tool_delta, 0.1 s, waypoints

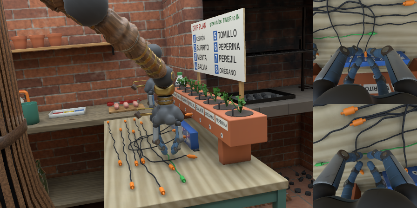R 16 391 1030, 0 100 0, 74 0 67, 26, tips 0 -22 179, 23 0 179, 0 23 179, -23 0 179. L 1 307 1283, 7 100 1, -78 5 62, 26, tips 0 23 179, 23 0 179, 0 -22 179, -23 0 179. Base. Camera 434, -2 20 98, 100 9 0

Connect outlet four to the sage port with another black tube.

R478494500500500475501t500500501i501500499m500500500r499500500 L500500500501499500500t500500500i501500500m499499501r500499500 B500500500
